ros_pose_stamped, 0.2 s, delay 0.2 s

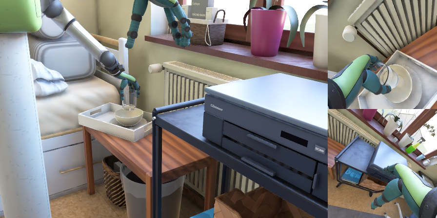R 361 -380 1037, 0 0 -100, 99 12 0, 96, tips 15 -12 123, 21 106 124, 4 106 125, -13 107 122, -28 104 102. L 472 455 651, 0 -1 -100, -95 -32 0, 68, tips 15 -7 125, 21 -89 126, 4 -92 125, -13 -87 121, -27 -89 109. Camera 165 -1038 1130, 29 89 -34, 95 -31 1
right_pose: {position: {x: 0.3612, y: -0.3802, z: 1.0372}, orientation: {x: -0.664, y: -0.747, z: 0.000, w: 0.000}}
right_gripper: {position: 0.0960}
right_thumb: {thumb_x: 0.0150, thumb_y: -0.0121, thumb_z: 0.1231}
right_index: {index_x: 0.0211, index_y: 0.1057, index_z: 0.1242}
right_middle: {middle_x: 0.0040, middle_y: 0.1063, middle_z: 0.1253}
right_ring: {ring_x: -0.0125, ring_y: 0.1067, ring_z: 0.1216}
right_little: {little_x: -0.0281, little_y: 0.1044, little_z: 0.1022}
left_pose: {position: {x: 0.4723, y: 0.4549, z: 0.6513}, orientation: {x: 0.814, y: -0.581, z: 0.003, w: 0.002}}
left_gripper: {position: 0.0685}
left_thumb: {thumb_x: 0.0147, thumb_y: -0.0069, thumb_z: 0.1249}
left_index: {index_x: 0.0214, index_y: -0.0891, index_z: 0.1257}
left_middle: {middle_x: 0.0038, middle_y: -0.0916, middle_z: 0.1254}
left_ring: {ring_x: -0.0125, ring_y: -0.0871, ring_z: 0.1214}
left_little: {little_x: -0.0272, little_y: -0.0889, little_z: 0.1092}

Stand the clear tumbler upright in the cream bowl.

right_pose: {position: {x: 0.3611, y: -0.3802, z: 1.0369}, orientation: {x: -0.664, y: -0.747, z: 0.000, w: 0.000}}
left_pose: {position: {x: 0.4682, y: 0.4559, z: 0.6147}, orientation: {x: 0.814, y: -0.581, z: 0.003, w: 0.002}}
left_gripper: {position: 0.0535}
left_thumb: {thumb_x: 0.0153, thumb_y: -0.0399, thumb_z: 0.1199}
left_index: {index_x: 0.0204, index_y: -0.0694, index_z: 0.1247}
left_middle: {middle_x: 0.0037, middle_y: -0.0807, middle_z: 0.1245}
left_ring: {ring_x: -0.0119, ring_y: -0.0822, ring_z: 0.1213}
left_little: {little_x: -0.0274, little_y: -0.0893, little_z: 0.1091}
